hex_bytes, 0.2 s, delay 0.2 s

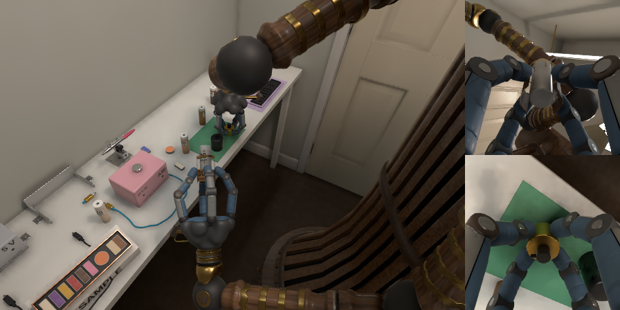R 8 739 862, 1 100 -2, -65 0 -76, 33, tips 0 -25 178, 27 0 178, 0 27 178, -26 0 178. L -52 540 455, -7 -57 82, -97 -14 -18, 38, tips 0 28 178, 29 0 178, 0 -29 178, -28 0 178. Base. Camera 1548, 2 72 69, 100 -3 0

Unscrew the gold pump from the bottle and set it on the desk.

7FD807803800800800E8880080080080180080C7EC7FE80A800800800800800800800800800E21800800800800800800800800800800800800800800800
